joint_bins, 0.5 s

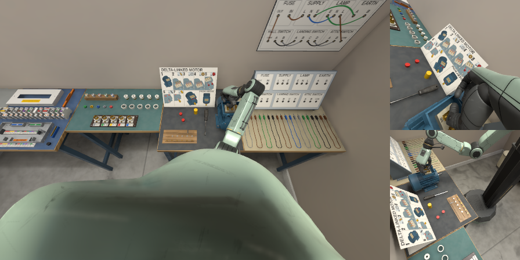R joints 10 30 84 30 -92 -50, 707 9 213, 0 0 -100, 68 73 0, 6, tips 23 38 128, 24 74 130, 8 52 89, -13 48 80. Torso joints 752. Base. Camera 93 19 914, 46 15 -88, 31 -95 0

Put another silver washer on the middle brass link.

105 105 152 142 109 100 13 128 128 128 128 128 128 128 128 128 128 128 128 128 128 128 128
